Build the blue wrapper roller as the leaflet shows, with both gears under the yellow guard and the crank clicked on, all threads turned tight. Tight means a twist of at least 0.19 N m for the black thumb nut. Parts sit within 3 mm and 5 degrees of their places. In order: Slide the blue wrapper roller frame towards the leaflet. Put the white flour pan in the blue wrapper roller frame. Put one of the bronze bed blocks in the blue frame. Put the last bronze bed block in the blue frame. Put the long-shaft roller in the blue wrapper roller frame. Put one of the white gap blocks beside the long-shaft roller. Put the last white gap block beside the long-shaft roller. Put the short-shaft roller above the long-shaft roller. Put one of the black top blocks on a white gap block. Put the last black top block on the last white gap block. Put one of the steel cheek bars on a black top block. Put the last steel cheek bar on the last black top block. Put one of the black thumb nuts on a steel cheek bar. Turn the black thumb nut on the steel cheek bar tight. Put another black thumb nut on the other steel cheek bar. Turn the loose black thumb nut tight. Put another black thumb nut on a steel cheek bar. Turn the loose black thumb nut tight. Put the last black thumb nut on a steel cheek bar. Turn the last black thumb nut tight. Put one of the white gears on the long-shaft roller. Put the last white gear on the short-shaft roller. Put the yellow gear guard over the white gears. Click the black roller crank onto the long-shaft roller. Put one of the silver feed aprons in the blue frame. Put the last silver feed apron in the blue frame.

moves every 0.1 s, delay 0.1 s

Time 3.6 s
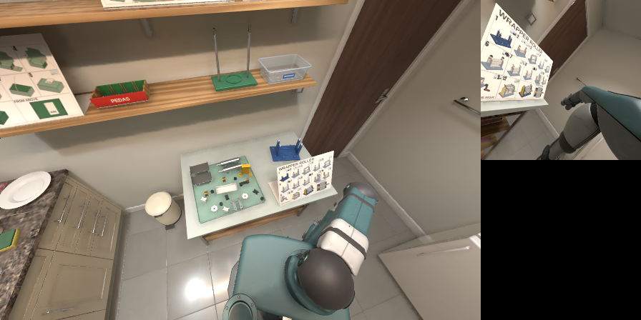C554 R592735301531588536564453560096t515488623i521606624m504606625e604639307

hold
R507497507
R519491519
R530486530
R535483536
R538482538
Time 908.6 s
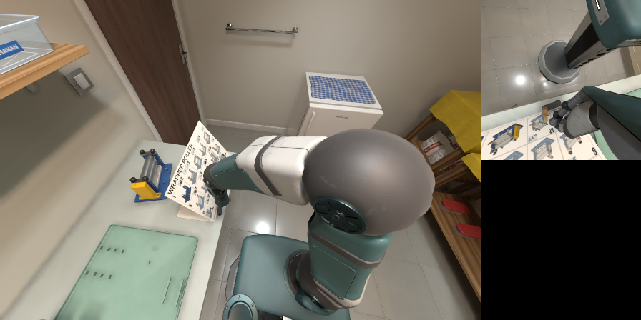C554 R473661321467571563525571434000t515551621i525545623m503548624e525539265

Ri497492496m501495498
Rt504512493i501490495
Rt502511493i500491496
Ri498494497
Rt500507495i498496499m501496498
Rt499500499i498500501m501499499 B494500500
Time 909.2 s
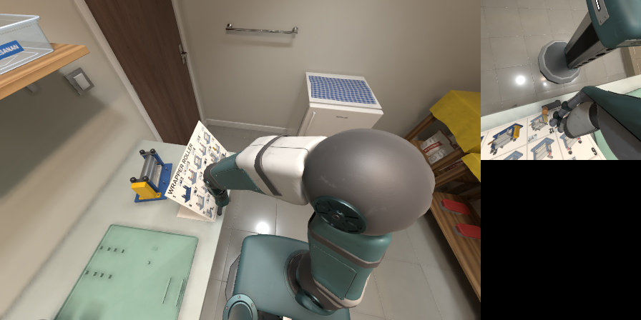C554 R473661321467571563525571434000t515554619i524544623m503547624e525539265

Rt498493502i499504502m501501500 B480500500
Rt498491503i499505502m501503501 B464500501
Rt498491503 B453500501
Rt497491502m500502501 B451500501
Ri501502501 B457500500
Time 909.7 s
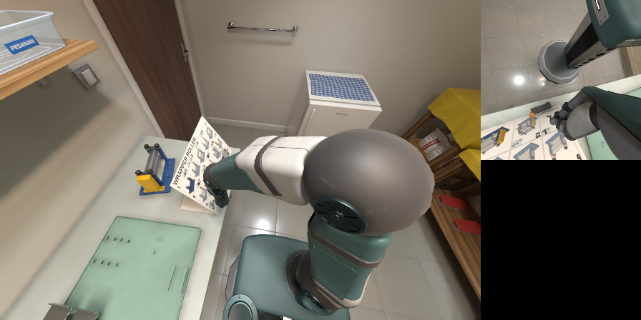C554 R473661321467571563525571434000t515552619i524549625m504548624e525539266

B471500500
Rt496491502
Ri502504501
hold
Rt495492502
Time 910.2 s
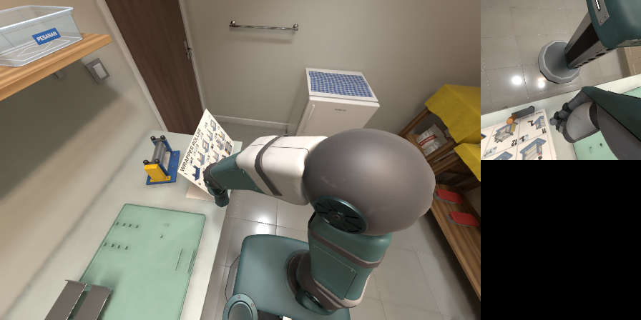C554 R473661321467571563524571434000t515550618i524548625m504547624e525539265

Ri502505502m499503502
Rt495492502
hold
Rt495492502
hold
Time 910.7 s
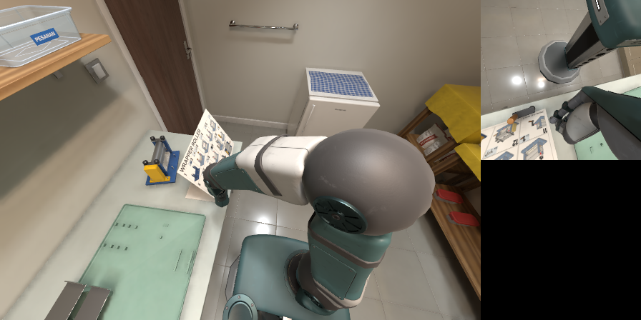C554 R473661321467571563525571434000t515549617i526551626m504546624e525539265

hold
R501491501500503501500t495494502i501500500
R502484502501507502500t495491502i499502500m499507502
R503488503501513504500t495482503i499509502m499515503
R503499505501517506500t495474503i497517501m499519502
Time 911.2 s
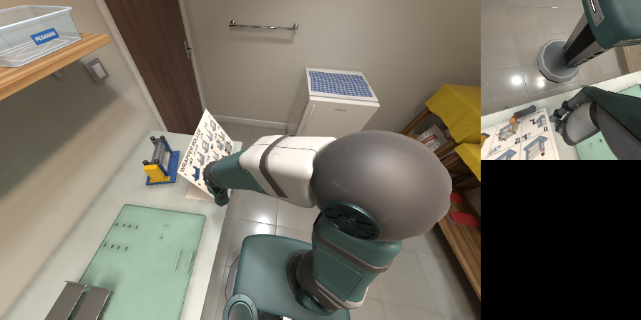C554 R474658321469570565520571433000t514547618i527553626m503547624e528539264

R503505506501519507500t499479502i498518500m500516500
R503505506501519507500t501488501m501513499
R504504505501519507500t502496502i498506499
R504504506500519507500t502499502m501504500
R504504506500519508500t502501502
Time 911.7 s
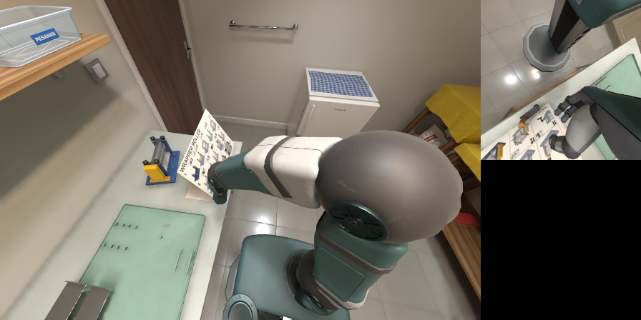C554 R476658325484566573489573432036t511521621i524572627m503571625e528539264

R503504506500519508500t502501501i499499499
R504504506500519508500
R504504506500519508500
R503504506500518509500t501501501
R503504506499518509500
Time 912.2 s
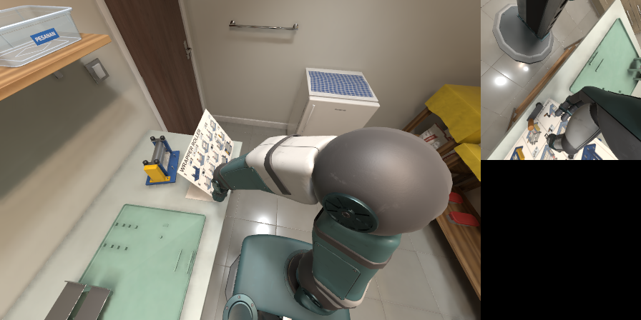C554 R478661328501565576457569441035t513521623i522571626m504572626e528539265

R504504506499518509500
R504504506499518509500t501501501i499500500
R504503506499518509500
R504503507499518509500t501500500
R504503507499518510500
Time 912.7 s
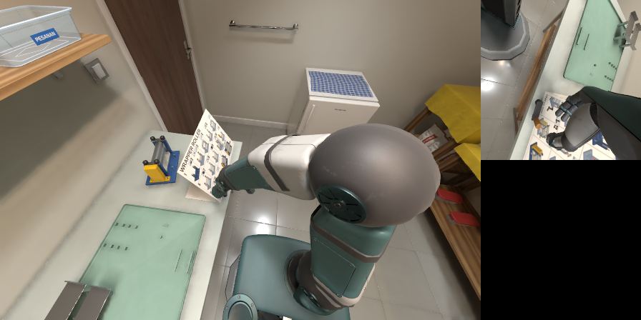C554 R480663331515568572430558459034t514522625i521571626m504572626e527539267

R504503507499517510500
R504503507499517510500
R504504507498517510500
R504504507498517511500
R504503507498517511500
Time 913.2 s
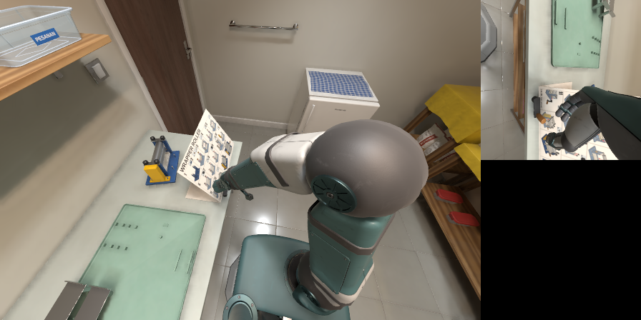C554 R483665335524573564411543484034t515522624i521571626m504572626e527540270

R505503507498517511500
R505503507498517511500
R505503507498517512500
R505503507499517512500
R506504507499516512500
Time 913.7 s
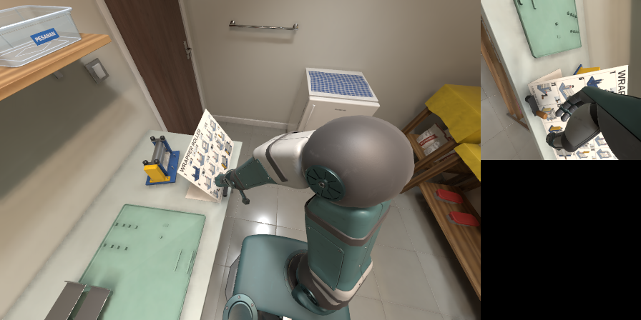C554 R485667338527581553404524512034t515522624i521571626m504572626e527541272

R506504507498516512500
R506503507498516512500
R505503507498516512500
R506503507498515513500
R506503507499515513500
